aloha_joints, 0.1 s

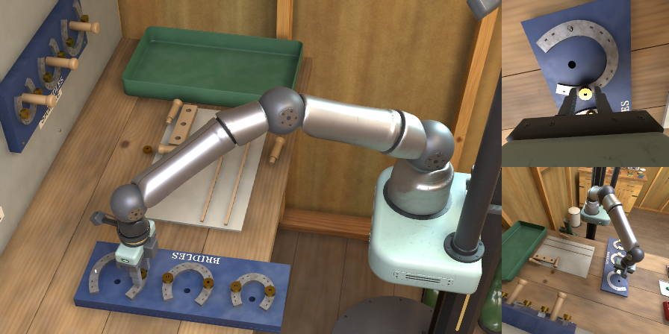R joints -20 60 22 57 -21 67 -134, 635 341 55, 0 0 -100, -10 -100 0, 33. Torso joints 521. Base. Camera 193 1322 1373, 14 -71 -69, -98 -19 0
[-0.343, 1.053, 0.392, 0.989, -0.370, 1.162, -2.344, 0.30, 0.521, 0.000, 0.000, 0.000]

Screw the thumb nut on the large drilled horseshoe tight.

[-0.343, 1.054, 0.393, 0.988, -0.371, 1.163, -2.352, 0.30, 0.521, 0.000, 0.000, 0.000]
